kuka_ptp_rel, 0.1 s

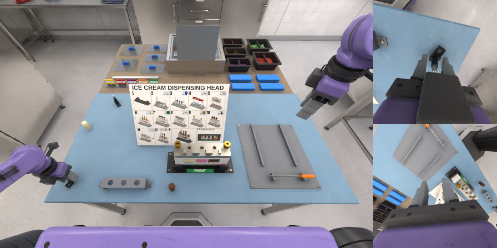R joints 144 75 56 113 -25 -128 27, 419 -347 347, 0 0 -100, -82 57 0, 36. L joints 105 109 49 116 -84 -81 -145, 312 492 26, 0 0 -100, 0 100 0, 39. Torso joints 814. Base. Head 0 55. Camera 122 0 694, 58 0 -82, 0 -100 0

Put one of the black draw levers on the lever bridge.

L: PTP_REL {A1 -0.02, A2 -0.06, A3 -0.04, A4 -0.02, A5 0.02, A6 -0.01, A7 0.06}
L: GRIP(0.0)
